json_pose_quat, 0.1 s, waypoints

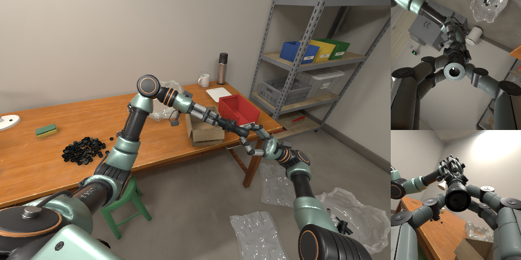R 581 52 1002, -23 86 46, 90 1 43, 25, tips 0 -20 144, 12 22 147, -12 21 146. L 552 161 1055, 23 -88 -42, 75 44 -50, 20, tips 0 19 144, 12 -17 146, -12 -19 147. Head 25 40. Camera 131 37 1373, 69 32 -65, 42 -91 0
{"right": {"position": [0.581, 0.052, 1.002], "rotation": [0.523, -0.204, -0.480, -0.675], "gripper": 0.025, "thumb": [0.000, -0.020, 0.144], "index": [0.012, 0.022, 0.147], "middle": [-0.012, 0.021, 0.146]}, "left": {"position": [0.552, 0.161, 1.055], "rotation": [0.316, 0.301, 0.787, -0.437], "gripper": 0.020, "thumb": [0.000, 0.019, 0.144], "index": [0.012, -0.017, 0.146], "middle": [-0.012, -0.019, 0.147]}, "head": [0.435, 0.699]}

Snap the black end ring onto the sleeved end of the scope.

{"right": {"position": [0.581, 0.048, 1.000], "rotation": [0.521, -0.208, -0.477, -0.677], "gripper": 0.009, "thumb": [0.000, 0.012, 0.126], "index": [0.012, -0.008, 0.134], "middle": [-0.012, -0.007, 0.135]}, "left": {"rotation": [0.313, 0.300, 0.792, -0.431], "gripper": 0.007, "thumb": [0.000, 0.015, 0.143], "index": [0.012, -0.014, 0.145], "middle": [-0.012, -0.015, 0.146]}, "head": [0.433, 0.703]}
